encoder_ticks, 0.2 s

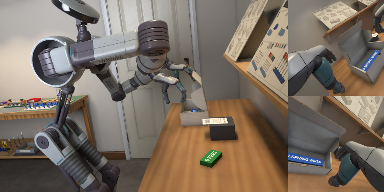R joints 123 11 -109 125 53 -104 136, 557 101 154, 15 -4 -99, 92 -35 15, 78, tips 21 9 154, 30 107 155, 6 107 154. L joints 17 45 27 121 73 -62 -19, 612 447 178, 38 -18 -91, -82 39 -42, 99, tips 21 2 153, 30 -117 155, 6 -118 155. Torso joints 450. Base. Camera 706 -1168 495, -24 94 -23, 97 22 -13
3447,2170,808,3466,2647,861,3591,78,21,9,154,30,107,155,6,107,154,2246,2559,2354,3422,2881,1344,1830,99,21,2,153,30,-117,155,6,-118,155,450,0,0,2048

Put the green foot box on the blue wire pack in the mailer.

3439,2260,805,3512,2628,872,3567,78,21,9,154,30,106,155,6,107,155,2247,2560,2354,3422,2880,1343,1831,99,21,2,154,30,-118,155,6,-118,155,449,0,0,2048
